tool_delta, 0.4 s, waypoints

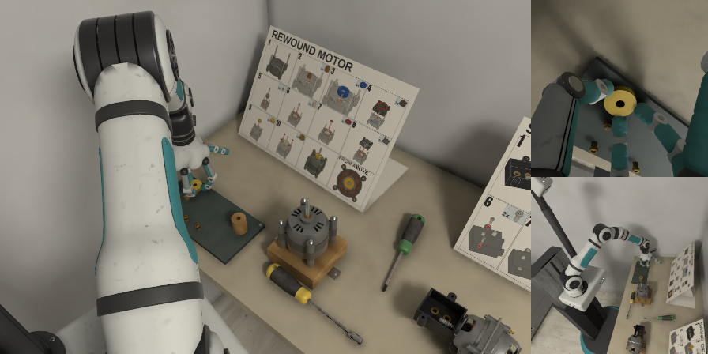R -223 792 739, 0 100 0, 56 0 -83, 33, tips 0 -24 147, 113 -37 129, 15 21 146, -14 20 147, -113 -37 129. Base. Camera 817, -4 73 69, 100 6 0

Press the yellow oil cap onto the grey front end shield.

R500501501500500500483t500509497i494502505m496494498r504494498l505502505 B500500500
